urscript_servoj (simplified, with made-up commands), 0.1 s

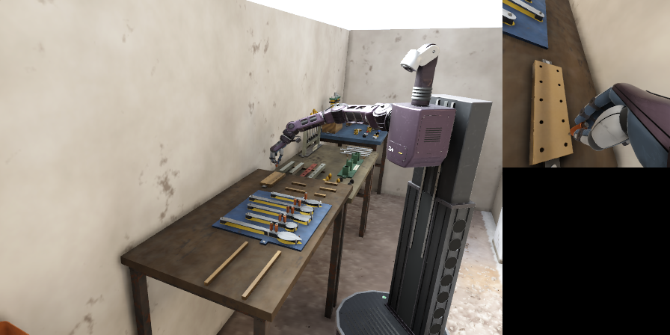R joints 58 82 -83 59 132 -41 -57, 429 -569 905, 0 0 -100, 98 19 0, 4, tips 12 31 104, 20 48 106, 5 47 105, -8 34 50, -18 33 45. Torso joints 704. Base. Camera 922 1104 1462, -20 -93 -32, -98 20 1
servoj([1.0206, 1.4379, -1.4517, 1.0235, 2.3121, -0.7124, -0.9947])
rq_move(243)
set_thumb([0.012, 0.031, 0.104])
set_index([0.020, 0.048, 0.106])
set_middle([0.005, 0.047, 0.105])
set_ring([-0.008, 0.034, 0.050])
set_little([-0.018, 0.033, 0.045])
set_torso([0.704])
set_base([0.000, 0.000, 0.0000])

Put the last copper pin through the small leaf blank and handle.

servoj([1.0471, 1.5397, -1.4705, 1.3695, 2.0496, -0.5828, -0.6521])
rq_move(255)
set_thumb([0.013, 0.043, 0.100])
set_index([0.019, 0.040, 0.103])
set_middle([0.005, 0.042, 0.102])
set_ring([-0.008, 0.034, 0.049])
set_little([-0.018, 0.034, 0.044])
set_base([0.000, 0.000, 0.0001])
